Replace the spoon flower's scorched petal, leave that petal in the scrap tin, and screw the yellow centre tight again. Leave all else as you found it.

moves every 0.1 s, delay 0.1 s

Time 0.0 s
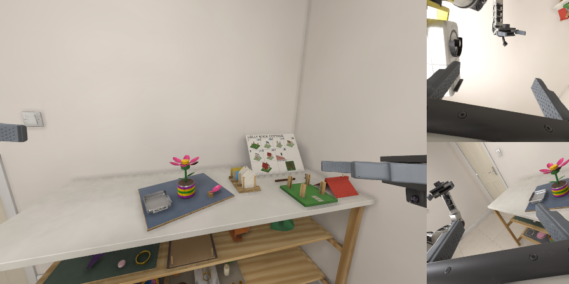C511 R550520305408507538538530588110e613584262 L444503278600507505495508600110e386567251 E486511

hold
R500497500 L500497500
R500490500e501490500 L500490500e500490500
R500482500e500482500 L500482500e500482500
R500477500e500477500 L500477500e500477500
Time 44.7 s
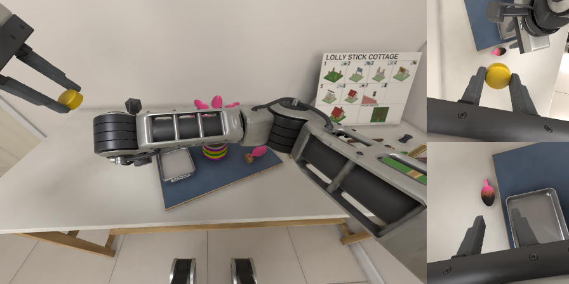C546 R452582319476580556592500540041e536544302 L433535310520590538491540409036e372520249 E500545

R543474479499490498500
R545476481499488498500
R548479483499487498500
R550482487499485498500
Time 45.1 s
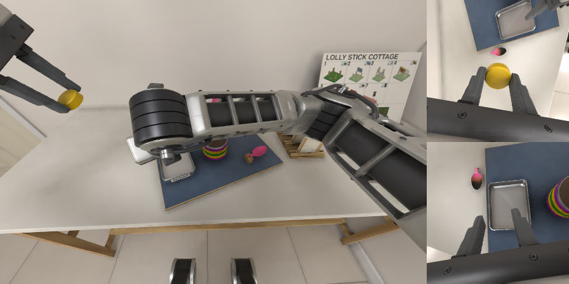C546 R470570310470581551585499552041e554540305 L433535310520590538491540409036e372520249 E500545

R551486491499483498500
R551492497499481498500
R549498503499481498500
R545505508499481497500
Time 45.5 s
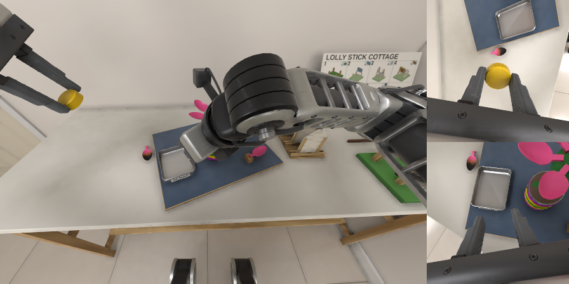C546 R492564306460582542570498571041e581539301 L433535310520590538491540409036e372520249 E500545

R540510513499480497500
R535514517499480498500
R530517519499481498500
R526518519499481498500
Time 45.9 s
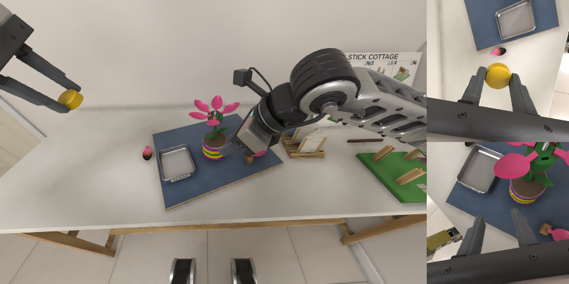C546 R509568311453584528547497588041e603543286 L433535310520590538491540409036e372520249 E500545

R523519520499480498500
R521519520500480498500
R520519519500480498500
R519519518500480497500
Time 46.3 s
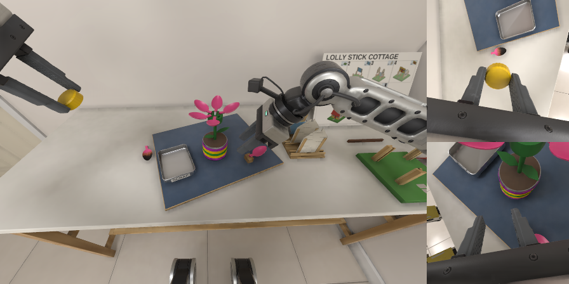C546 R519576319449585513520497598041e609546280 L433535310520590538491540409036e372520249 E500545

R519518518500480497500
R519517517499481498500
R520515516499481498500
R521513514500480498500
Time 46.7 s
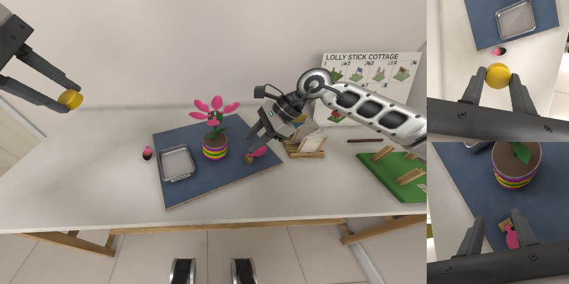C546 R528583327450587497491499600041e608549281 L433535310520590538491540409036e372520249 E500545

R522510511500480498500
R521507508500484498500
R516504505500488498500
R510502502500493499500
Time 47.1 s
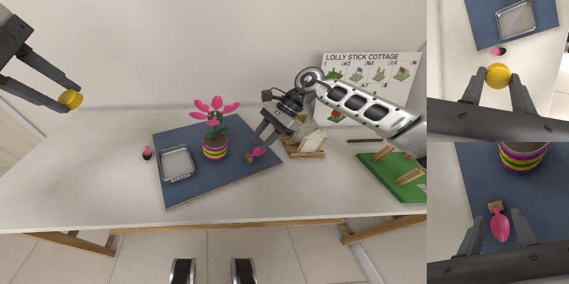C546 R537588332455588483465500594041e604549284 L433535310520590538491540409036e372520249 E500545

hold
R501500500
hold
hold
R501507500500501500500
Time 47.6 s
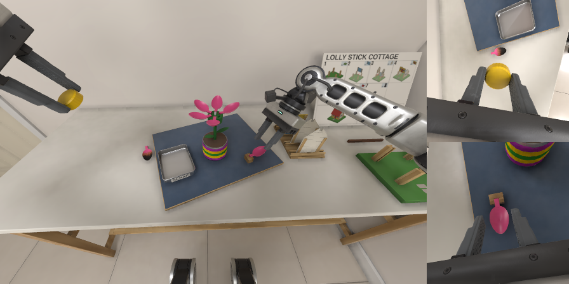C546 R539588332457588481459500591041e604549284 L433535310520590538491540409036e372520249 E500545

R501515499500502500500
R501521498500502500500
R500520499
R500516500
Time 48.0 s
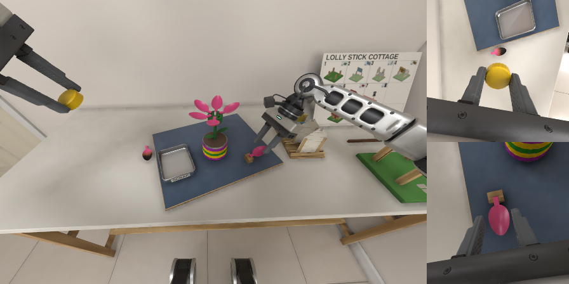C546 R540594332457588482461500592041e605551283 L433535310520590538491540409036e372520249 E500545

R500510501
hold
hold
hold
